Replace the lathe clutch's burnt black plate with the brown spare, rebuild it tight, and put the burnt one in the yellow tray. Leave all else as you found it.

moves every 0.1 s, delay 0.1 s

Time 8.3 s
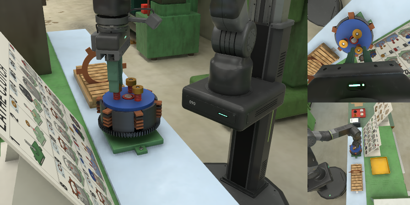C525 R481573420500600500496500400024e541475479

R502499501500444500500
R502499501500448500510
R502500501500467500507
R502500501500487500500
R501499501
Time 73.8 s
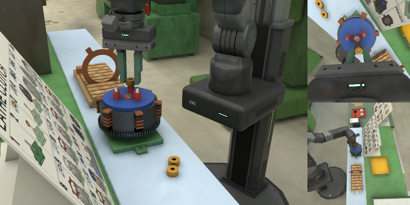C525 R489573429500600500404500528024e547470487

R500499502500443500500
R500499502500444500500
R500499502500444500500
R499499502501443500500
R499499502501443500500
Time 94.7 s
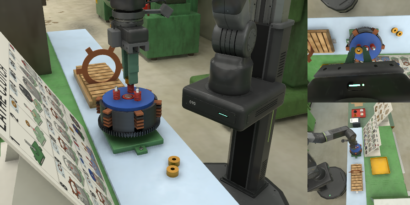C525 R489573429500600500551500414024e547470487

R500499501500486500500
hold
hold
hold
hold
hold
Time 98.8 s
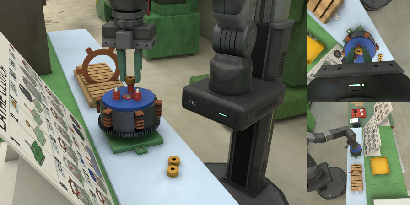C525 R489573429500600500599500487023e547470487

R500499501500443500500
R500499501500443500500
R500499501500444500500
R500499501500444500500
R500499501500443500500
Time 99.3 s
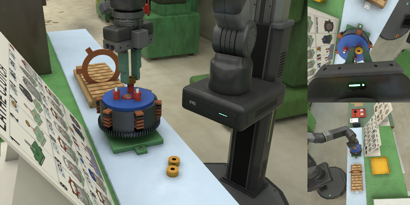C525 R489573429500600500561500579023e547470487

R500499501500443500500
R500499501500444500500
R500499501500444500500
R500499501500443500500
R500499501500443500500
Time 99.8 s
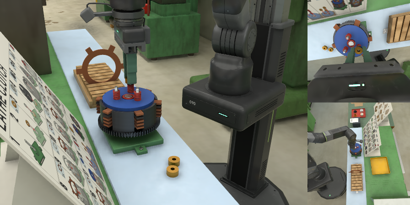C525 R489572429500600500462500593023e547470487

R500499501500443500500
R500499501500444500500
R500499501500444500500
R500499501500443500500
R500499501500443500500
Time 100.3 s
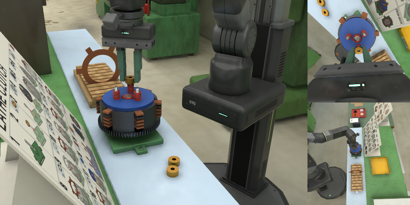C525 R489572429500600500403500524023e547470487

R501499501500444500500
R501499501500444501500
R500499501500443501500
R500499501500447500500
R500499501500467500500
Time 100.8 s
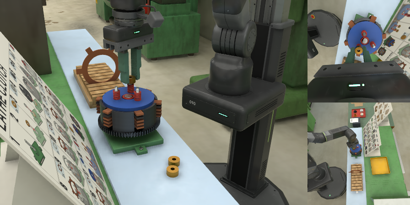C525 R489572429500600500439500421023e547470487

R500499501500488500500
hold
hold
R501491500
R501483498499502500500
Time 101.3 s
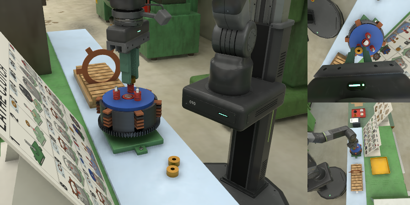C525 R489572429500600501455501410023e547470487

R505485489499507500500
R509492477500514500500
R513498461501523500500
R516501449500530500500
R519506444499533500500
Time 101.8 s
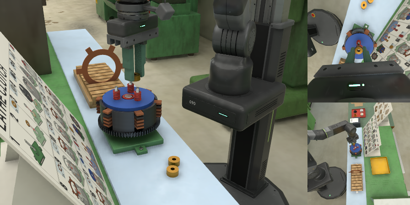C525 R493567417500600501433500425023e548471483

R519511444499534500500
R518521446499533500500
R518529448499532500500
R517534449499531500500
R516535451499530500500
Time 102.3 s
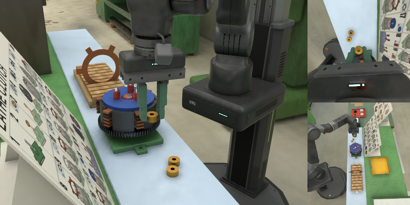C525 R502578387500600500403500477023e547482463

R514534456499527500500
R513533463499523500500
R508534477499515500500
R503534490499507500500
R500526498
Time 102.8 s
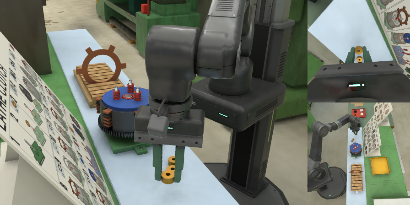C525 R509597367499600500401499516023e547498444

R500518501500500500513
R500509502
hold
hold
hold
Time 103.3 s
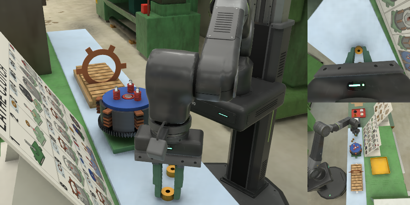C525 R509604367500600500401499517030e547502440

hold
R500499501
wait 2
R500487501
R499474502
R497466508
R492466517500500499492
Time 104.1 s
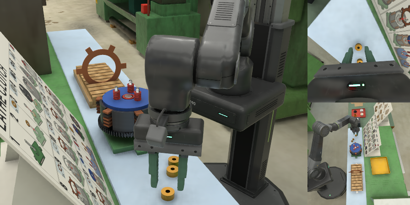C525 R508597368500600500401499517036e547500442

R485465530
R479465541
R476464548
R475464550
R474467551
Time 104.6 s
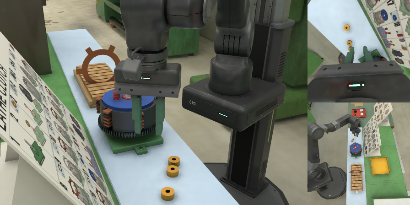C525 R499578387500600500401500517028e545487457

R474473551
R474483552
R474492552
R478499544
R484503532
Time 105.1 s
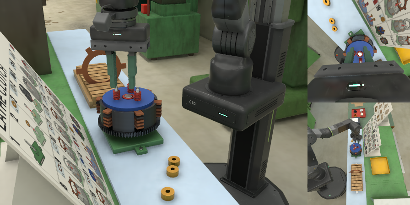C525 R486569411501600500401501517028e543476476

R491512518
R497519508500500501500
R500520502
R501517501500500500483
R501510501
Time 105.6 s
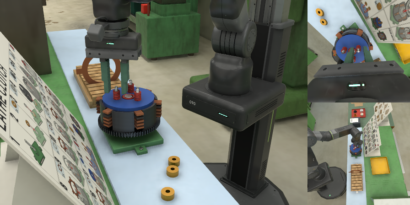C525 R481576420500600500401500517028e541475478

hold
R500499500
hold
hold
hold
R501499501500500500495
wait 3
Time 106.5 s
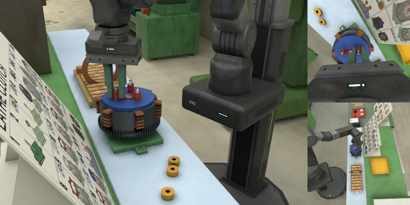C525 R482578420500600500401500517015e540476477

R500488501
R500476501
R502471498
R506475492
R516485477
R526496462
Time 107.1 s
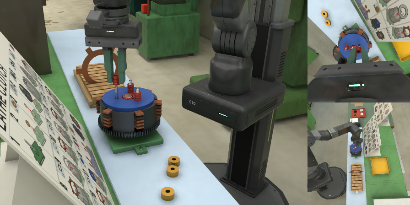C525 R482569419500600500401500517015e542474480

R533506450
R536514447
R535526449499500500500
R532537453
R529544457
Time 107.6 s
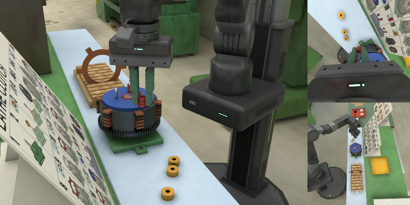C525 R497571396500600501401500517015e546481465

R526547461
R518547473
R510543486
R503532496
R500521501499500500513
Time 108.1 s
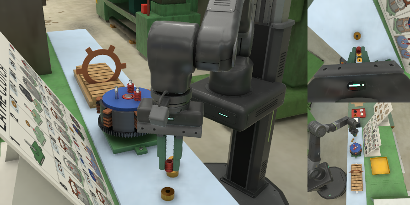C525 R510597376500600501401500517015e548494448

R500510502
R500503501
R500500501
hold
hold
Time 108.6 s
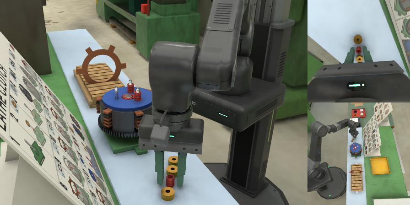C525 R510603375500600500401500517028e547496446

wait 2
R500487501
R499474503
R497464510
R493461519
R488458531
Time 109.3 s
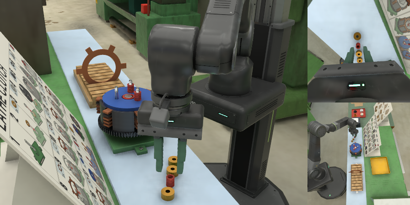C525 R510594377500600500401500517028e548492450

R485456541
R482457547
R482461548
R481473551
R480484552
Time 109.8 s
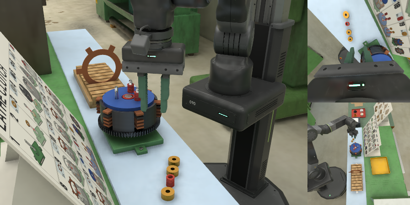C525 R502572398500600499401500517028e548478470

R482495545
R487502535
R493512520
R497519509
R500521502
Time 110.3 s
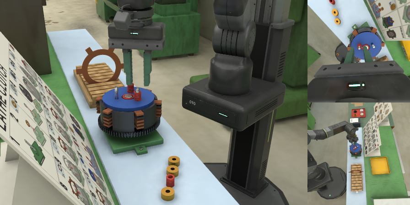C525 R494571418500600499401501517028e548472482

R501518501501500500483
R501510500
hold
hold
hold
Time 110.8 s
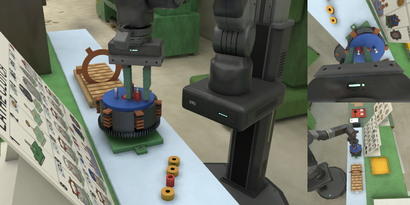C525 R494578418500600501401500517028e546474479

R500500501
hold
hold
R501489501
R501478501
R501472500
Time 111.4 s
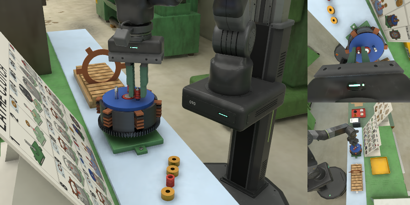C525 R494576418500600501401500517015e546473480

R501474496
R502484481
R503495465
R504507451
R505515445
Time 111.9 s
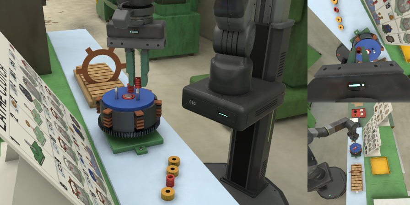C525 R494567408500600501401500517015e547474478

R505529448
R505540454
R504547460
R503549467
R502545480
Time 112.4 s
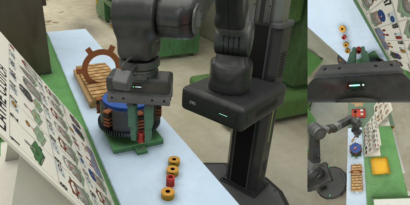C525 R497584384501600501401500517015e543489455

R501538492
R500528499
R500519501499500501513
R500508501
R500502501
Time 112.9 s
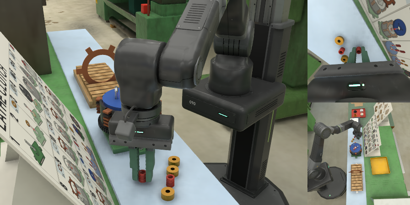C525 R497602378500600500401500517015e541498446

hold
hold
R500499502
hold
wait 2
R500486501
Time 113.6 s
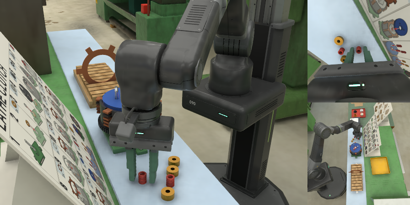C525 R497603378500600500401500517028e541498446

R500471503
R499457512
R497451522
R494446533
R493448542
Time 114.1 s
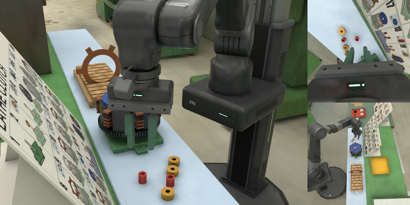C525 R496584384499600500401500517028e543490454

R492458552
R491472560
R490485564
R490494564
R492500556
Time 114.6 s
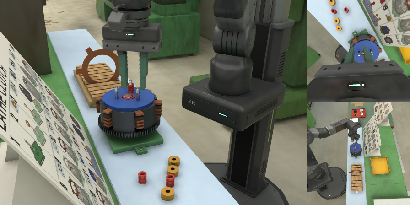C525 R491568414500600500401500517028e546474477

R494504544
R496511527
R498518512
R500522503
R500519501500500500483
